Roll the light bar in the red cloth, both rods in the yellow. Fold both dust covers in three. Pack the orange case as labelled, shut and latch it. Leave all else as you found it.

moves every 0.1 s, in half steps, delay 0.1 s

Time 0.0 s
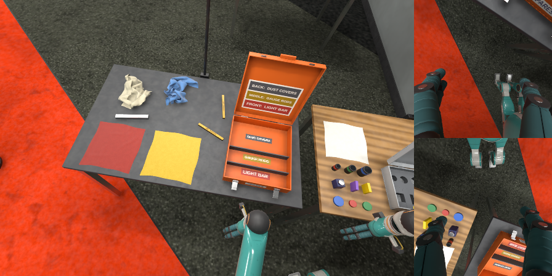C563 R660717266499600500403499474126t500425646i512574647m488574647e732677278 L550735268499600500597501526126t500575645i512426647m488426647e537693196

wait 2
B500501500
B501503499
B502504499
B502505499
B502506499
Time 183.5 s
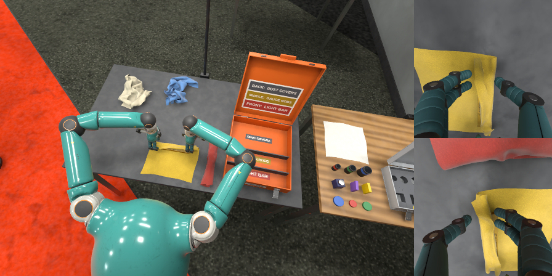C563 R492769378500600500481500402040t500471646i512528647m488528647e553717336 L444768379500600500519500598040t500529645i512472646m488472647e373693360

R503520498 L497522495
R500518493 L499518494
R498512489 L498512492
R496506486e503498498 L498508492
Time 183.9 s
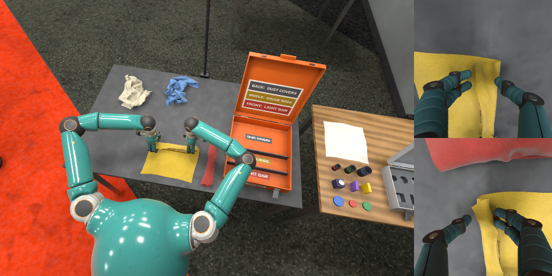C563 R493773378500600500481500402040t500471646i512528647m488528647e554720335 L443773378500600500519500598040t500529645i512472646m488472647e373695361

R497504483e505494497 L499504491e501492497
R498502480 L499502491
R498502480m500503501 L500500493
R498502480 L498504492
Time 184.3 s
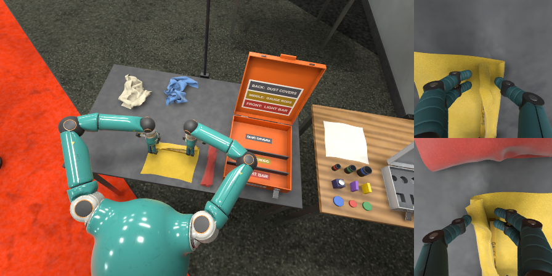C563 R492774374500600500481500402040t500471646i512528647m488527646e556719334 L442774376500600500519500598040t500529645i512472646m488472647e372694360

R497498483m500501500 L498500492
R497498483 L499500491
R496500481 L498500489
R498500480 L498500489
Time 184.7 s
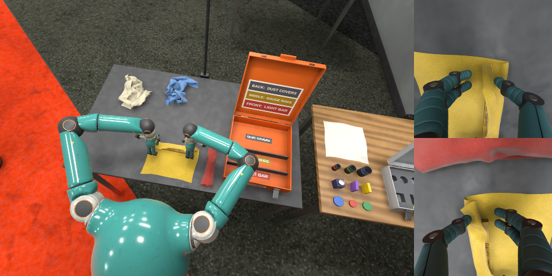C563 R492774370500600500481500402040t500471646i512528647m488528647e557719333 L442774374500600500519500598040t500529645i512472646m488472647e372694360

R498500480 L499500491
R496500481 L499500491
R497500483 L499500491
R497502483 L498502489
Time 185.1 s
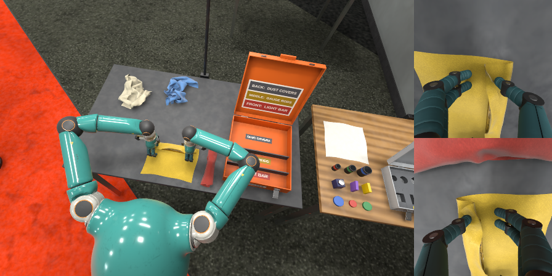C563 R491774366500600500481500402040t500471646i512528647m488528647e558719332 L442774372500600500519500598040t500529645i512472646m488472647e371694360

R495504484 L498502489
R494504487 L499504491
R496504489 L499504491
R496504489 L501506490
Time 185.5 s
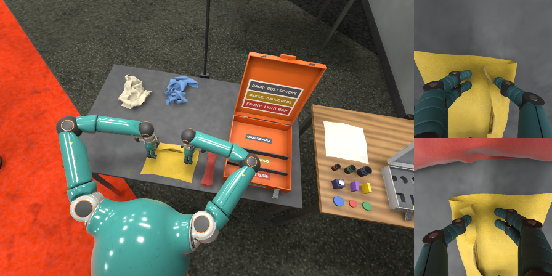C563 R490775363500600500481500402040t500471646i512528647m488528647e558719332 L441774370500600500519500598040t500529645i512472646m488472647e371693359

R494504490 L502504492
R490504492 L506504491
R485504495 L512504493
R480504498 L517502494t500500501
